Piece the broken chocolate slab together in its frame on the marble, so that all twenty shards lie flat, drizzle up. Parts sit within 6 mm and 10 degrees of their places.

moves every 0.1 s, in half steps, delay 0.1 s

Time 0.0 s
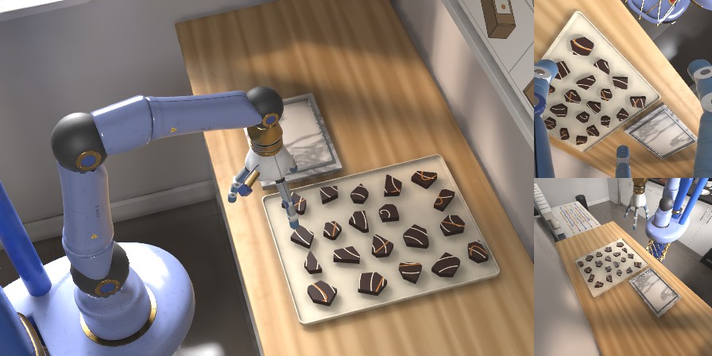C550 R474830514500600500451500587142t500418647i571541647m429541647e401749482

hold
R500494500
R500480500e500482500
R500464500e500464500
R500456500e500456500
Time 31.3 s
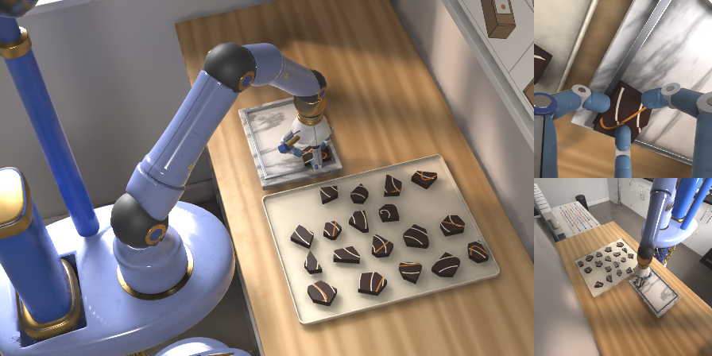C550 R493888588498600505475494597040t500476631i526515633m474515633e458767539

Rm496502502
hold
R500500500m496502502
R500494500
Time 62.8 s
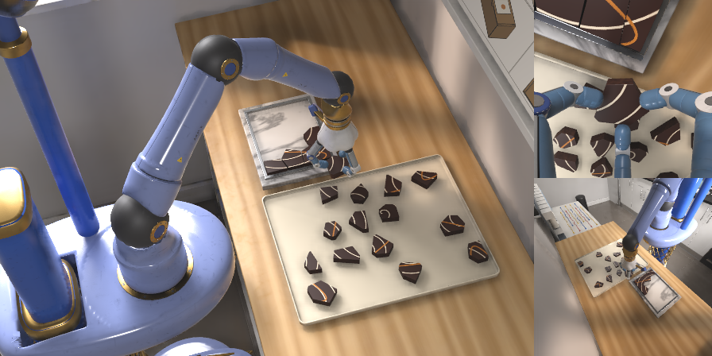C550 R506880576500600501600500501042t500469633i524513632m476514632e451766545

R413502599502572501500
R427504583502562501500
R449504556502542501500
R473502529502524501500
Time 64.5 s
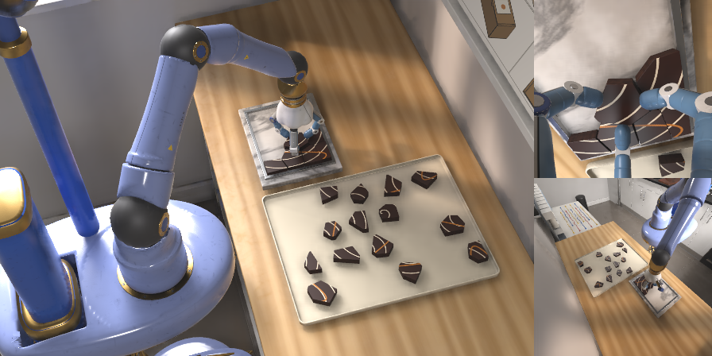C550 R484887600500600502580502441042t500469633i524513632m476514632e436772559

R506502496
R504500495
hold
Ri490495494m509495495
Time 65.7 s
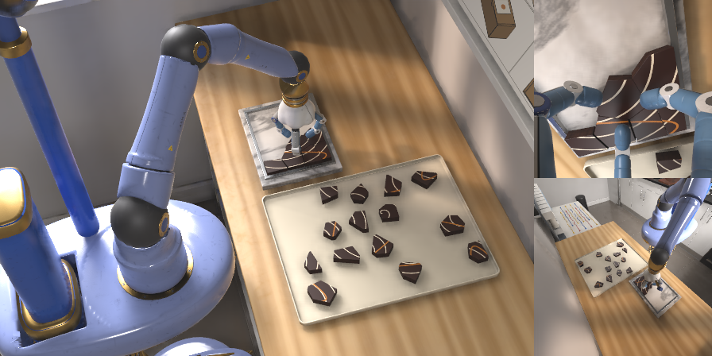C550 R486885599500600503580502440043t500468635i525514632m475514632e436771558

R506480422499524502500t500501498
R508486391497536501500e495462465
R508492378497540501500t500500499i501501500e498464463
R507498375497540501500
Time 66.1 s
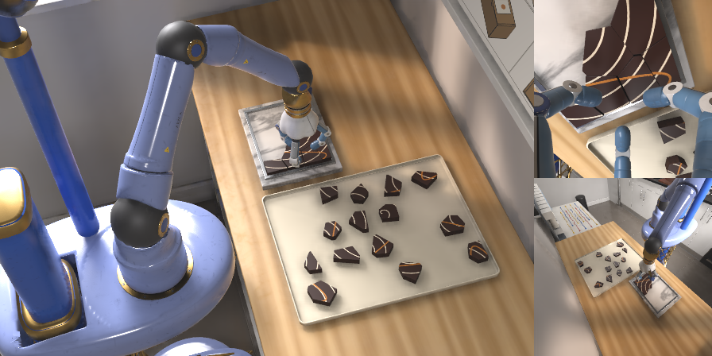C550 R487881583500600502568502427047t500468634i527515633m473516633e435763552

R510500374497540501500
R510500374497540501500
R510500374497540501500
R509500376497540501500
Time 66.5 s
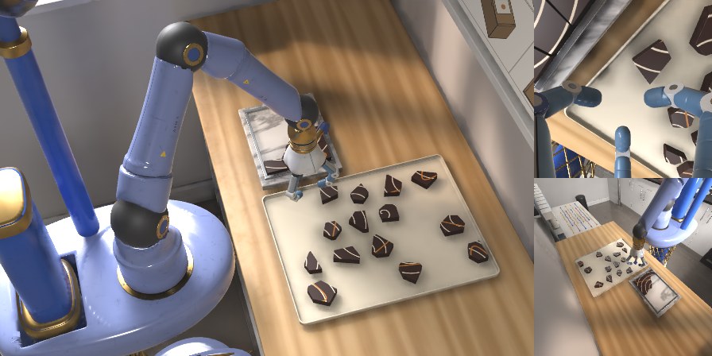C550 R490880556500600502543502410048t500467634i528516633m472516633e438756542

R509500376497540501500
R509500376497540501500
R510502374497540501500
R509504376497540501500
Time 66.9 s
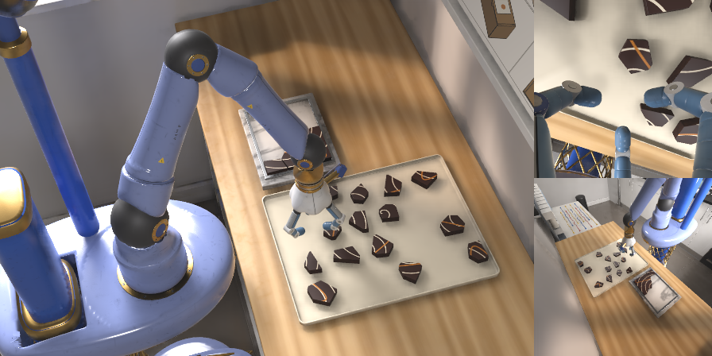C550 R493880528500600501514501401049t500467634i528516633m472516633e444753532

R511508377496538501500
R509510382496538501500e540514469
R507510412498528499500e533514478
R504508446498516499500e524510485
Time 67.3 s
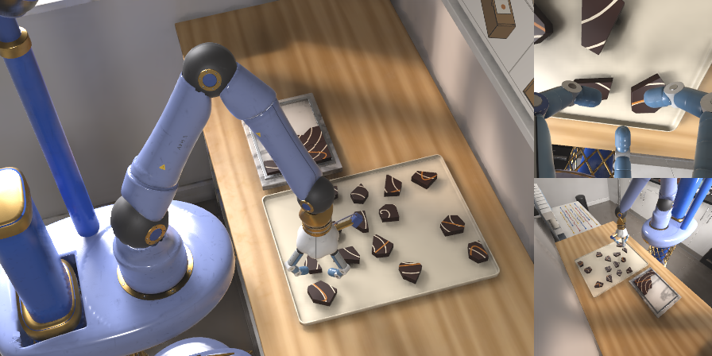C550 R495882501499600500484500401049t500467634i528516633m472516633e453754523

R500506475498508499500
hold
hold
hold
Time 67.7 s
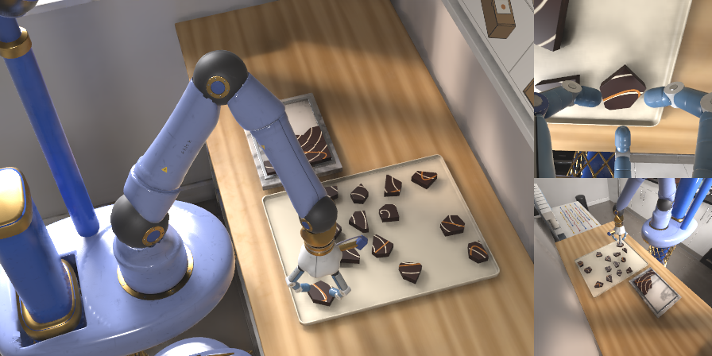C550 R496883494500600500476500403049t500467634i528516633m472516633e456755521

R502514501t500496504i504502505m496503505
R504530501t500497504
R504532501
R500526500
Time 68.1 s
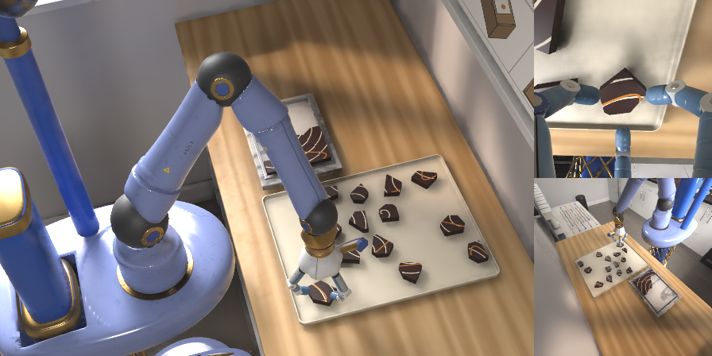C550 R496887494500600500476500403055t500465637i531518637m469518637e459757521

R498518499
R500512500
R500506500t500499500
hold
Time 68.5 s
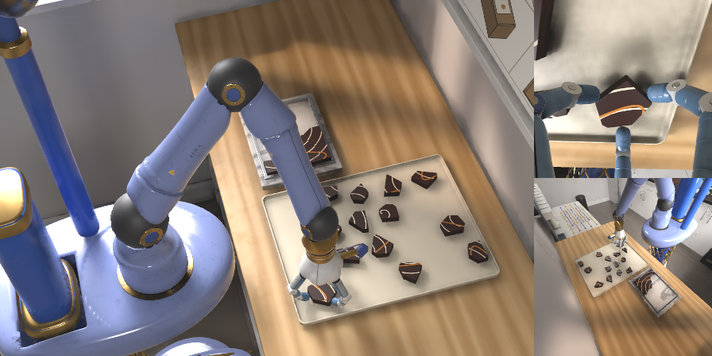C550 R496891494500600500476500403057t500465638i532518638m468519638e462759520

hold
hold
R500500500t500504496i495498494m504497494
Rt500505495
Ri496498496m504497496
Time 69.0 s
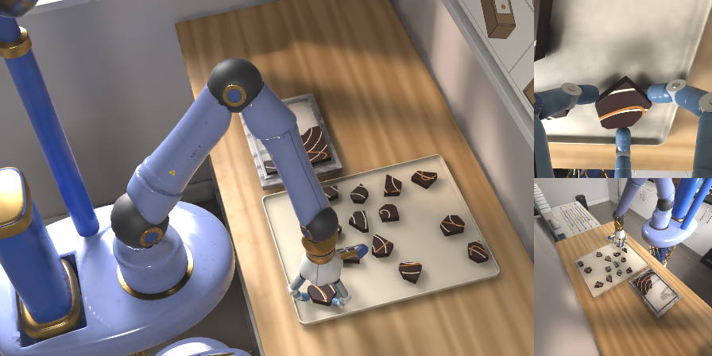C550 R496892494500600500476500403055t500465637i531518637m469518637e463759520

Ri496498499m504498499
Rt500498503i498499499m502499499
Rt500500503i495497498m505497498
R500496500i496498498m504498498
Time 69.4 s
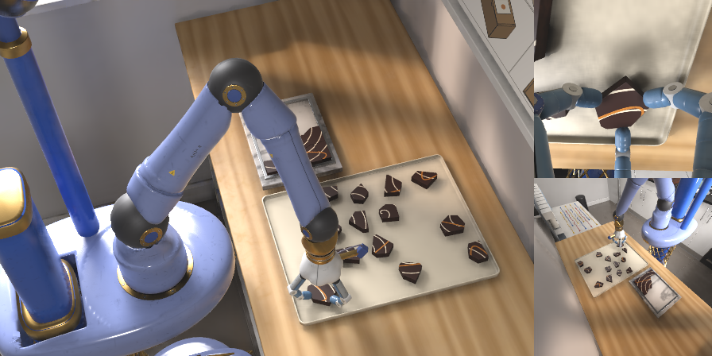C550 R496892494500600500476500403048t500468634i527516633m473516633e463759520

R500488500t500504497i495497498m505497498
R500478500t500505496i495497498m506497498
R500468500t500506496i494497498m507496498
R497464508500492500500i494496498m507495497
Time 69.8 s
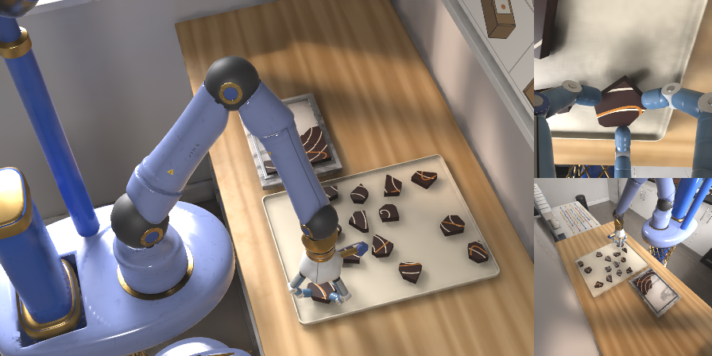C550 R496889494500600500476500403046t500467635i526515632m473515633e460758520

R495466520500478500500t500507497i493496497m508494496
R493472544500452500500i492495496m509494495
R492478573500422500500t500508497m510493495
R488486591499402502500
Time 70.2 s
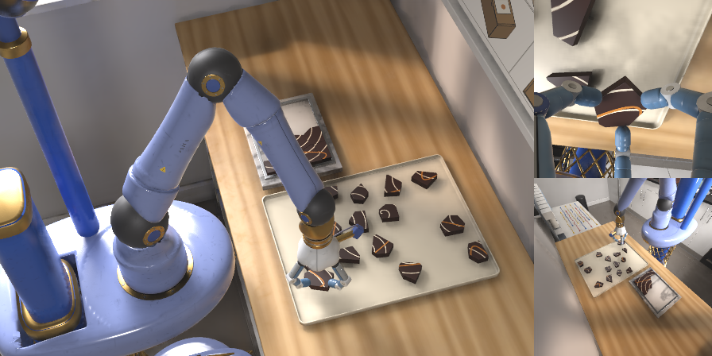C550 R495882499501600500495500400046t500467634i525514633m473515633e453753521

R484492596499396502500
R481496597500396500500
R474498595502398501500
R468498593502396501500
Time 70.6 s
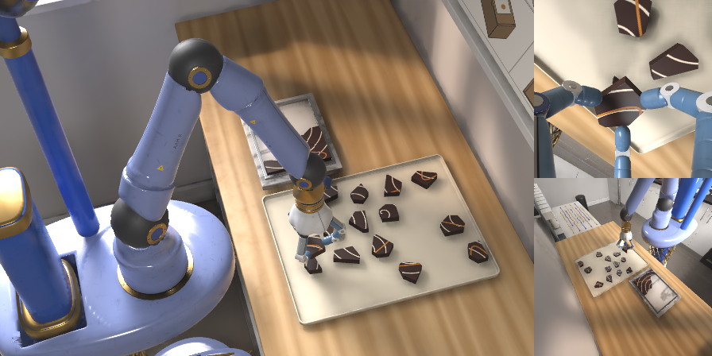C550 R491880519501600499566499425045t500468634i525514632m473515633e445749524

R467500590502396501500t500508496m510492494
R467500590501398503500
R473498590499398502500
R476498593500398500500
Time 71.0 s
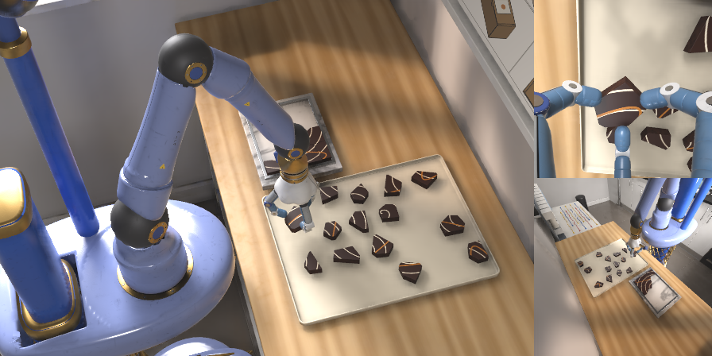C550 R484880540500600500600500496045t500468634i525513632m473515633e441749526

R476500593502398501500
R476500593502396501500e500512523
R476500593502398501500e502514526
R476500593501398503500
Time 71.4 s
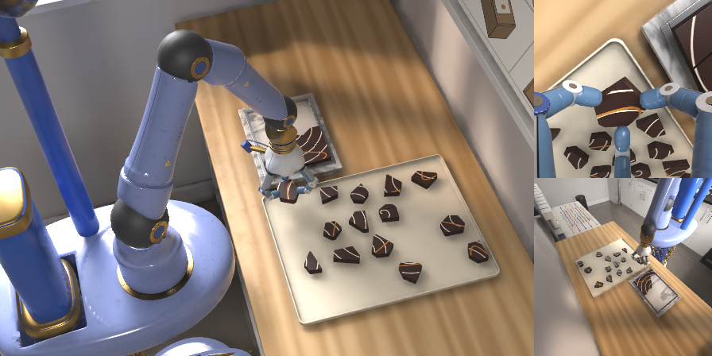C550 R478880560501600500573500569045t500468634i525513632m472515634e440751531

R477502591499396502500
R476502593500396500500i493497497m511491494
R476504595502398501500
R479504579502414501500
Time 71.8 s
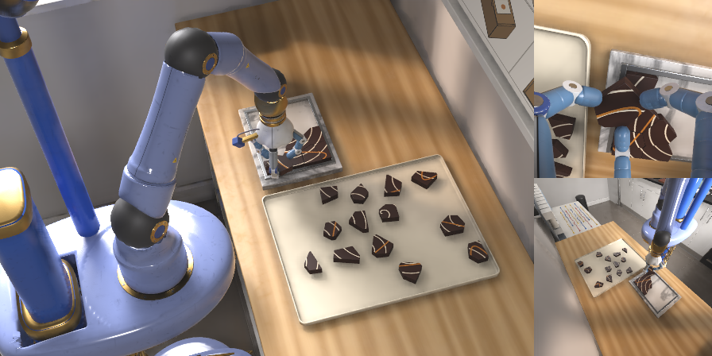C550 R472880581500600499502501600045t500468634i525513632m472515634e443755537

R486504552502442501500
R493502527502468501500
hold
R501500503503498499500
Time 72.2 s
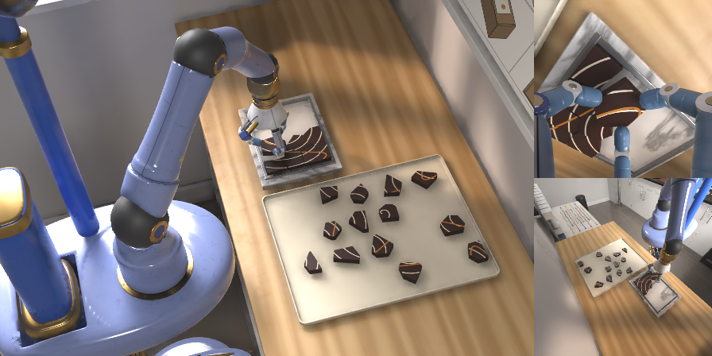C550 R469881594500600500455500589045t500468634i524513632m472515634e446760542

R500500500i493498498
hold
R499502497501498498500
R497506497501490496500
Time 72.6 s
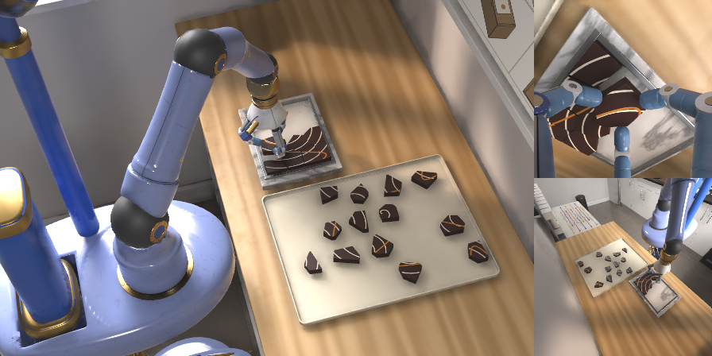C550 R469881594500600501454500589045t500468634i524513633m472515634e446760541

R496512499501488496500
R498518499
R500520500
R500518500i495498498m511491493
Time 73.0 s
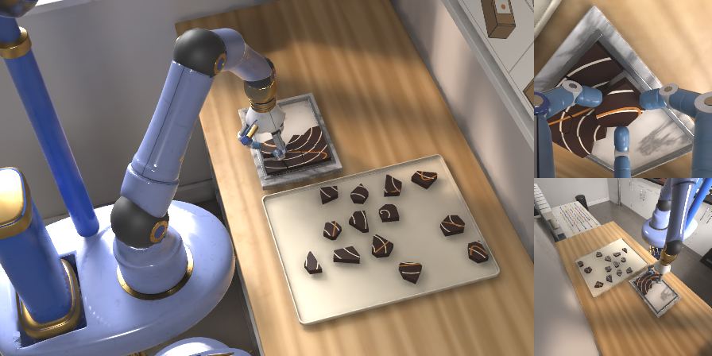C550 R468884594502600501449500586045t500468634i524514633m472515634e445760542

R501516498
R499510496
R499504496
R499502496
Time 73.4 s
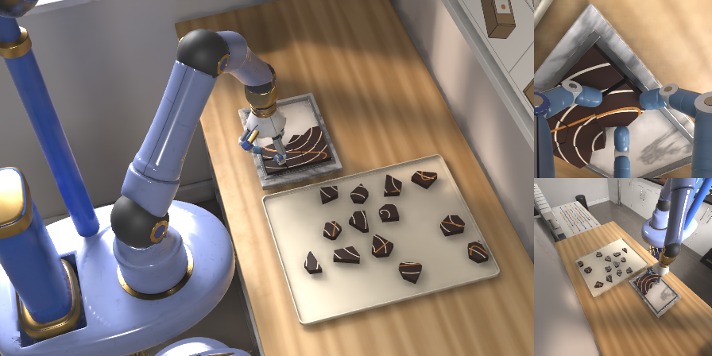C550 R468887593502600501449500586045t500468634i524514633m472515634e446762544

R499502496
hold
hold
hold
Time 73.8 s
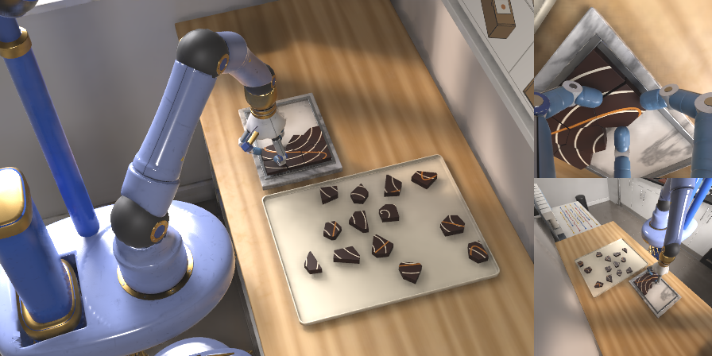C550 R468887593502600501449500586045t500468634i524514633m472515634e446762544

R501498498t500504499i498499499m506495497
R501494498t500500501i500499500m501500500
R500486500t500499500i501501500m499501501
R501478498t500498502i502501500m498501503
R514478490500504500500i502502500m498501502
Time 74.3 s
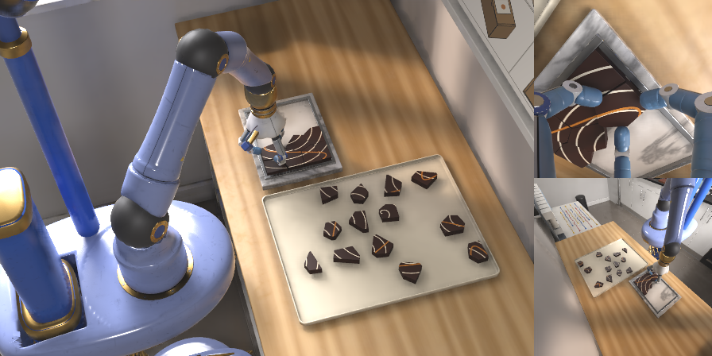C550 R468886593502600501449500586046t500468634i524514633m472515634e446761543

R533482478500510500500t500499500i505503502m500500499
R564486455501518498500
R590490436501526496500i503501501m501501499
R601494429501530496500m500501500
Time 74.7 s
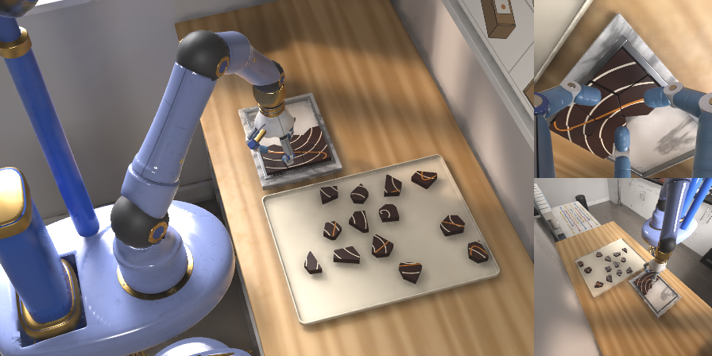C550 R476882587503600501455500590051t500466635i528517635m471516635e448759538

R603498428501532496500
R601500427501530496500
R602500425501530496500
R604500426501530496500e536516474
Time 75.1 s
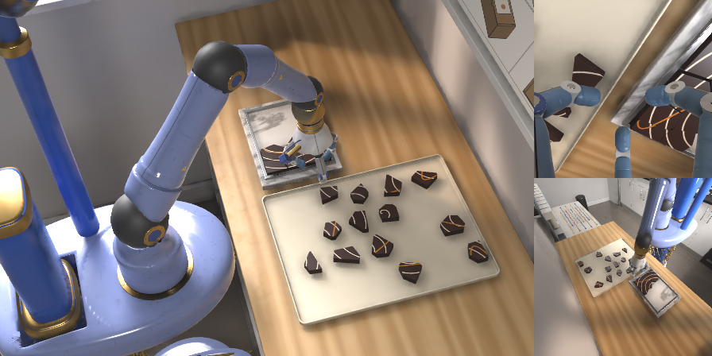C550 R499881572506600502477500597051t500466635i529517635m471517635e456759530

R603500428502530494500
R601500429502530494500
R601500427504530495500
R603500428504530495500
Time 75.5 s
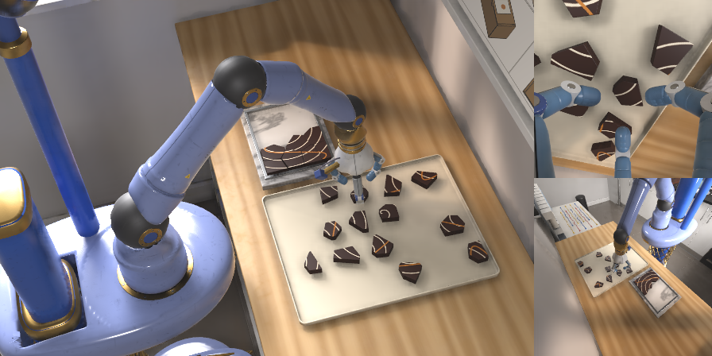C550 R522881556509600502500498600051t500466635i529517635m471517635e465764524

R603500428504530495500
R603500428504530495500
R603500428504530495500
R603502430504530495500
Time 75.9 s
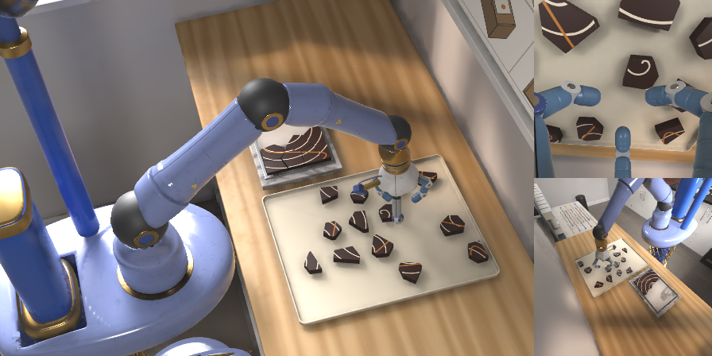C550 R546881541511599502523495597051t500466635i529517635m471517635e475772517

R603506428504530495500
R603510428504530495500
R598510432504528495500
R572512451502520494500
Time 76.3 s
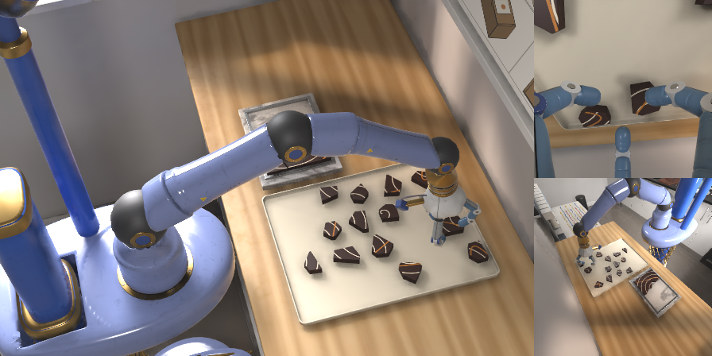C550 R569882525514599502545492589051t500466635i529517635m471517635e486788510

R546512471502514494500
R523506489
hold
R500500500
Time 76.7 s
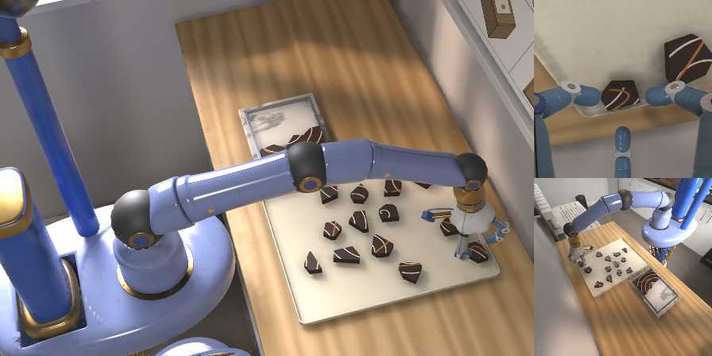C550 R580885517516599502555489583051t500466635i529517635m471517635e492802507

hold
R500502500t500503498i497499498m502499498
R501514498t500502499i497499499m503499499
R503526499t500504498i494497498m506497498
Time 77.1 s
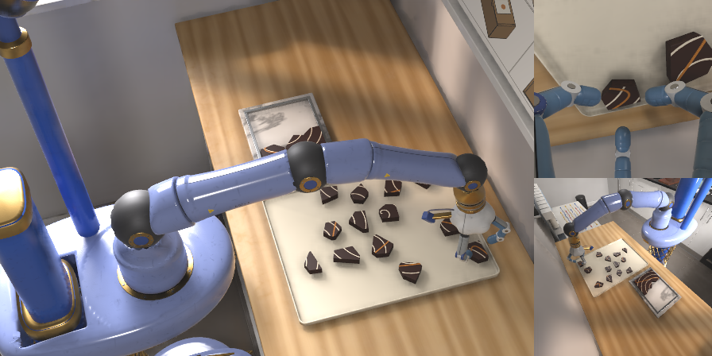C550 R580885517517599502554489583050t500467634i529516634m471516634e492802507

R503528499503502499500t500501500i501500500m500500499
R503524499t500503498i496498497m504498497
R503518499500500500500t500500499i501500500m499500500
R502512501t500499500
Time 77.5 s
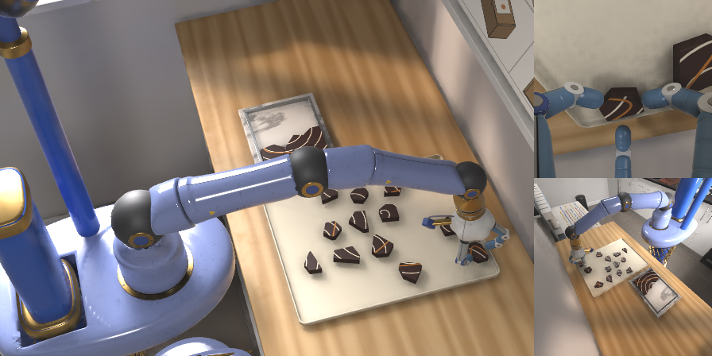C550 R581890517517598503555488583043t500470633i526515633m475515632e493806506

R502506501t500499501m498501501
R500502500
hold
hold
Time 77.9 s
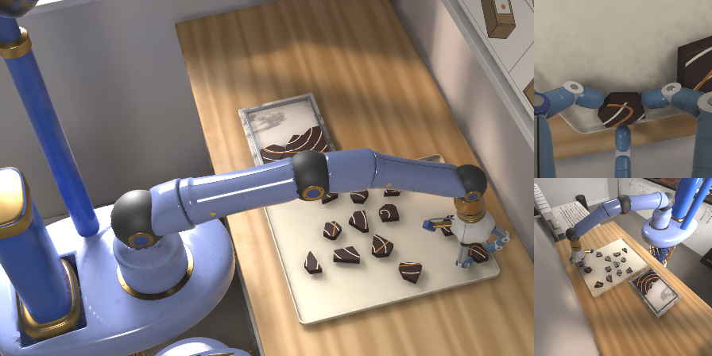C550 R581892517517599503555488583044t500470633i526515633m474515632e493808506

Rt500504500i495498500m504498500
Rt500506500
Rt500506500i495497500m504498500
Rt500504500i495497500m504498500
Rt500500499i498499499m502499499
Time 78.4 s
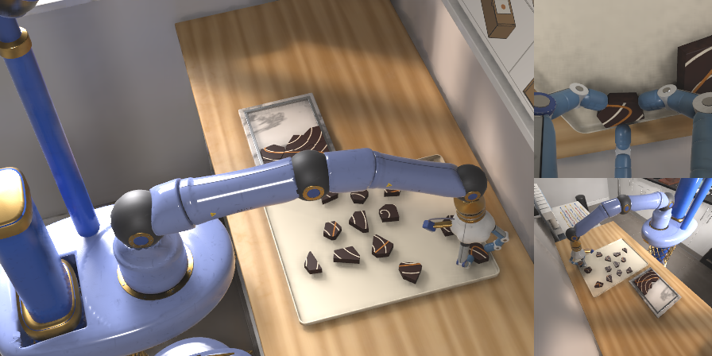C550 R581892517517599503555488583036t500475633i522513633m477514633e493808506

Rt500502498i495497497m505497497
Rt500505496i492495494m509495494
Rt500506497i491495495m509494495
R500496500
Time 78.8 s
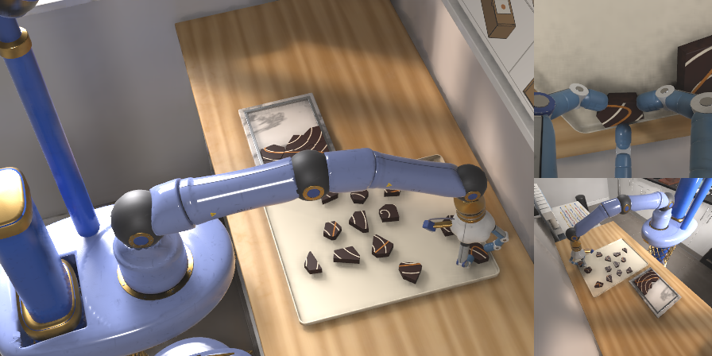C550 R581892517517599503555488583035t500474632i521512632m478513632e493808506

R500488500
R500476500i492496496
R500466500
R494462506500498500500
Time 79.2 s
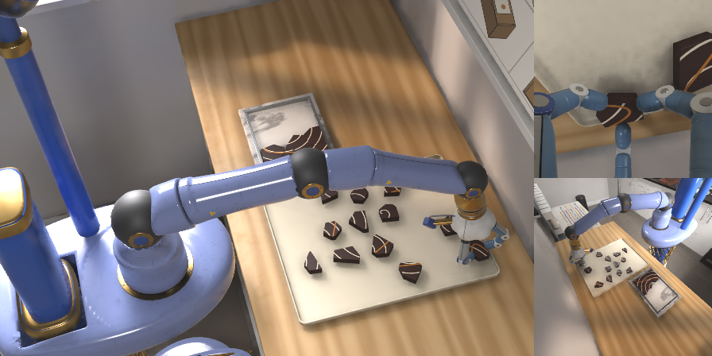C550 R581889517517599503555488583034t500474632i520512632m478513633e493806506

R479468518499492502500
R457472540499484502500
R431478565499474502500
R412484582499468504500
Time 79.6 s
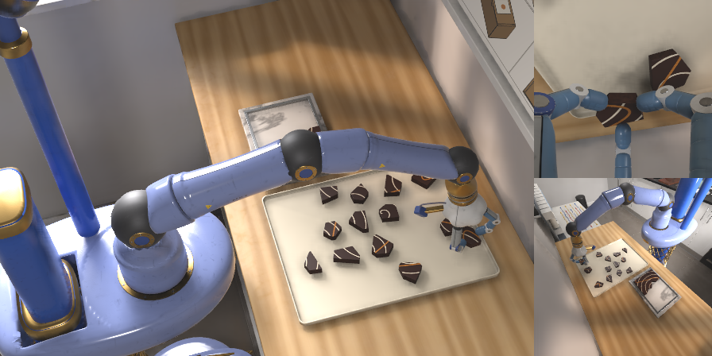C550 R574882523516599504547489587034t500474633i520512632m478513633e490795508

R407490586499466504500
R407494584499466504500
R407496586499466504500
R409498587498466506500
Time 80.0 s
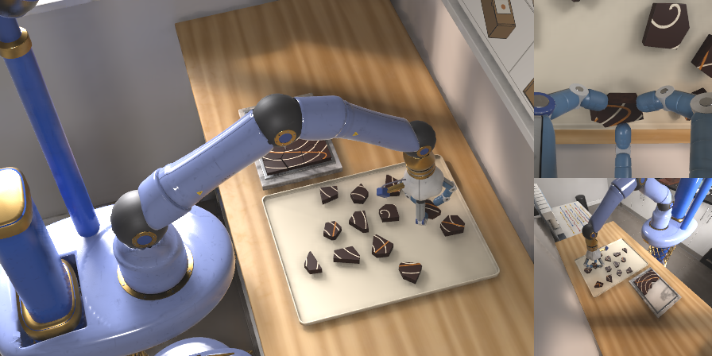C550 R553880542514599506523490597034t500474633i520512632m478513633e480778515

R409500587498466506500i493495496m508493494e464468538
R409500585499466504500
R409500585501466503500
R409500585501466503500
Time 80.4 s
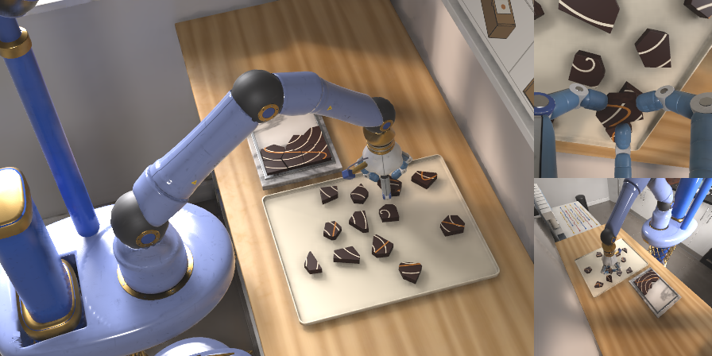C550 R533880561510599508498492600034t500474633i520512632m478513632e471769522

R409500585501466503500
R409500585501468503500
R411498586501468503500
R409498585501466503500
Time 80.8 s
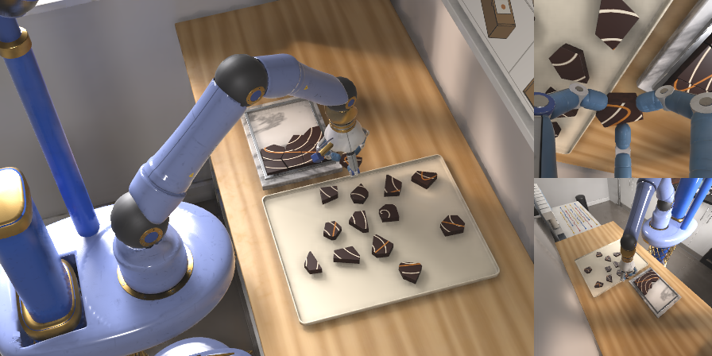C550 R512880580507599511473491596034t500474633i520512632m478513632e464765529

R407500584502466501500
R409500585502466501500
R409500585502466501500
R409500585503466499500
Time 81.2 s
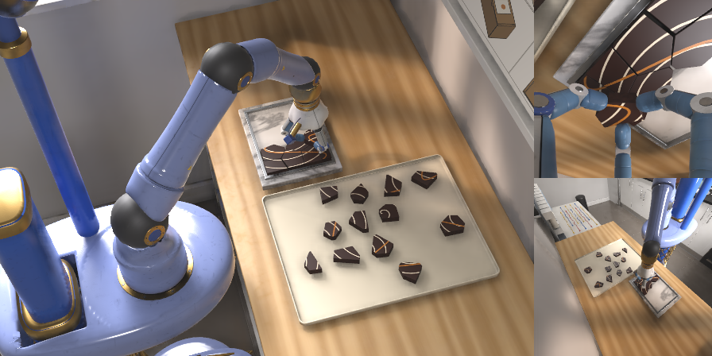C550 R491880598503599513449490585034t500474633i520512632m478513632e458764536

R409500585504466499500
R409502587504466499500
R411504586504466499500
R422504573504472499500
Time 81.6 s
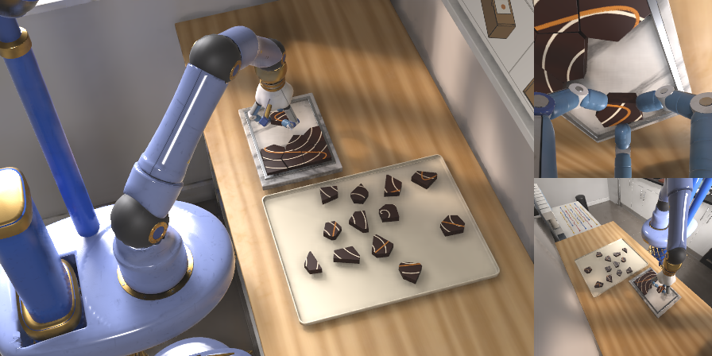C550 R470881617500599516428489569034t500474633i520512632m478513632e451767545

R449502548503482499500
R472502526502490501500
Rt500507496i494496497m508492495
hold
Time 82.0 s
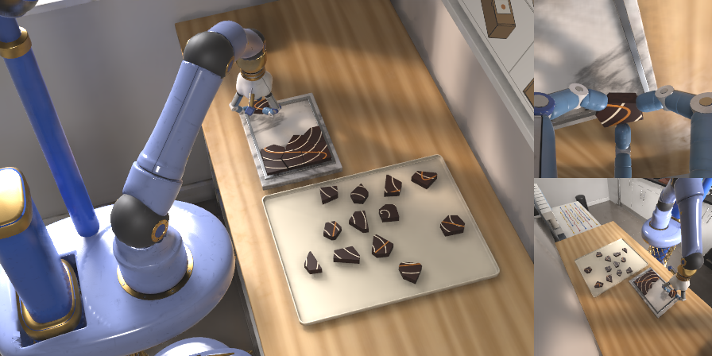C550 R460882626498599517420488559034t500474633i520512632m478513632e448770552

hold
hold
R498508499502498494500
R494516498503496492500
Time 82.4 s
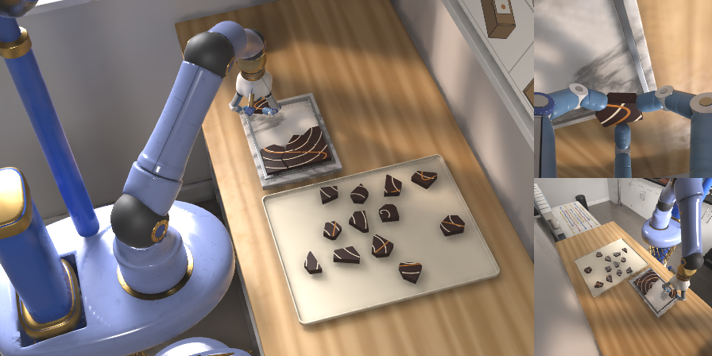C550 R460882626498598517420488559034t500474633i520512632m477512632e448771552

R494518500502498494500
R498518499
R501520498
R500518500
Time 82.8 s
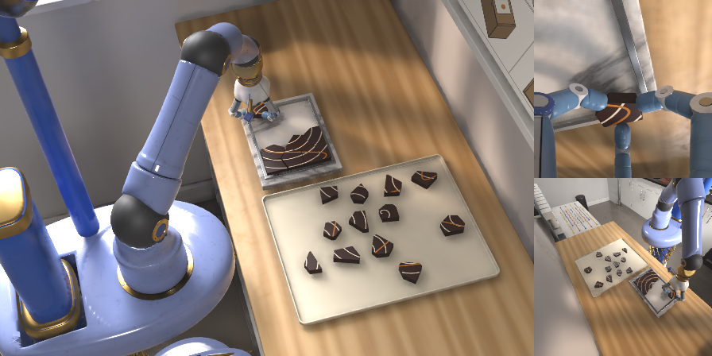C550 R459886626502598519419490558034t500474633i520512632m477512632e446771553

R497514501
R495508502
R495504502i495496498m508492494
R495500502
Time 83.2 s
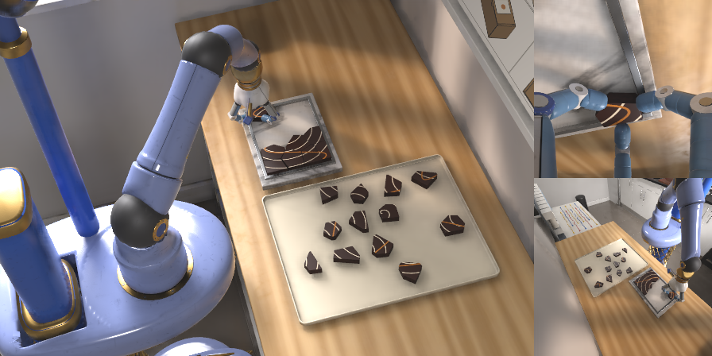C550 R459889626502598519419490558034t500474633i520512632m477512632e446773555

hold
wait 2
Rt500504498i498498499m504496497
Rt500501500i499500500m501500500
Rt500499500i501501500m499501500
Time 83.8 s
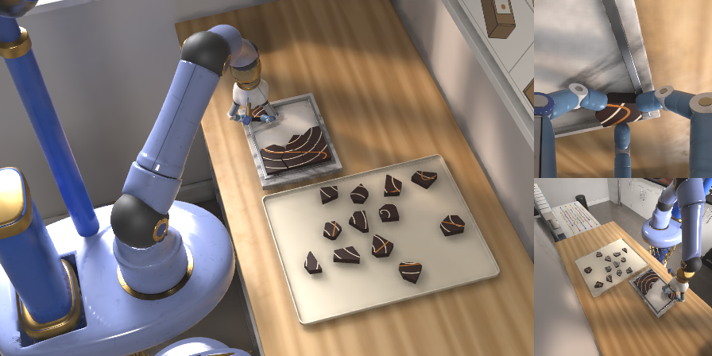C550 R458889627502598519419490558035t500474633i520512633m477512632e446773555

Rt500498500i502501500m498501500
Rt500497500i502501500m497501500
Rt500497500i502501500m498501500
Rt500499500i503502500
hold
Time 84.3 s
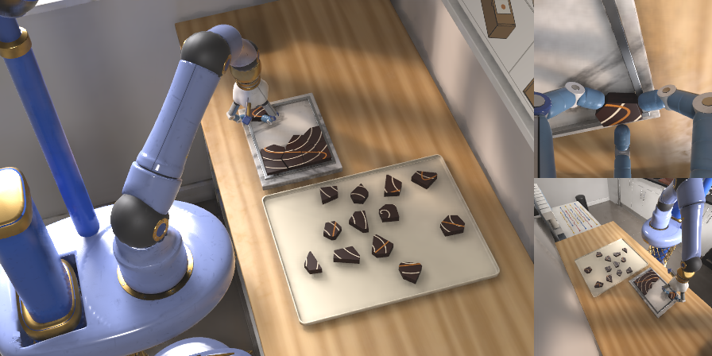C550 R458889627502598519419490558041t500470633i522513633m475514633e446773555

R500494500
R500482500
R508474494500504500500i501500500e493484491
R522470486499512502500
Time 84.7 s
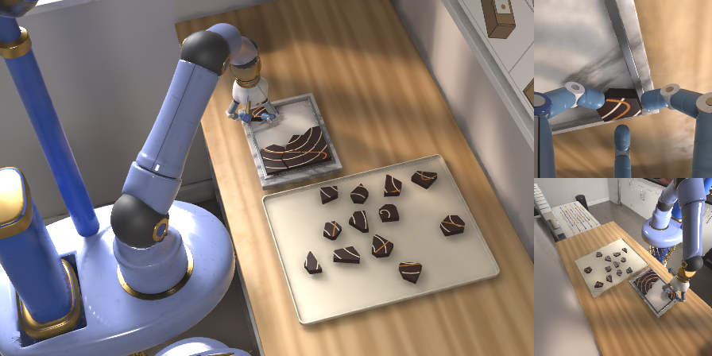C550 R458886627502598519419490558042t500471633i525515633m475514633e446772554

R548472472496526505500
R580478453497544508500m500501500
R599486441497556508500
R604492437497560508500
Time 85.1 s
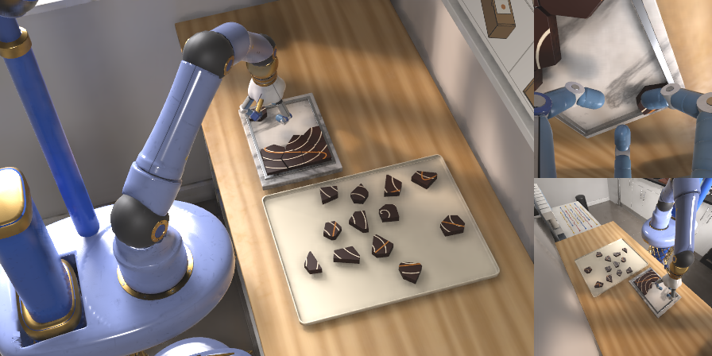C550 R472881619502599517437488577043t500471633i525515633m475514633e448768550

R604496439497560508500
R604498439498560506500
R604500439498558506500
R603500440498558506500
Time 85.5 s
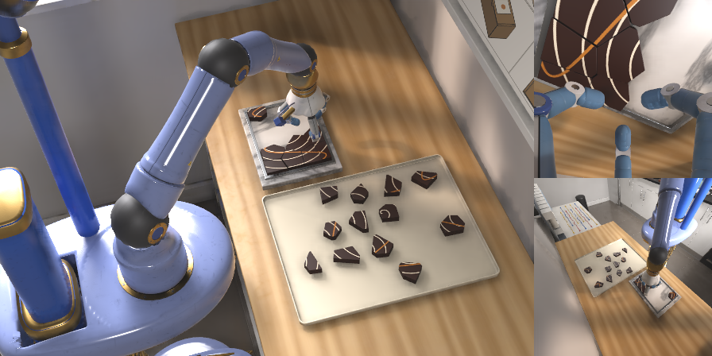C550 R495880606504599513478488597043t500471633i525515633m475515633e455769544

R604500439498560506500
R604498439499560504500
R604500439497558501500
R604500439497558501500
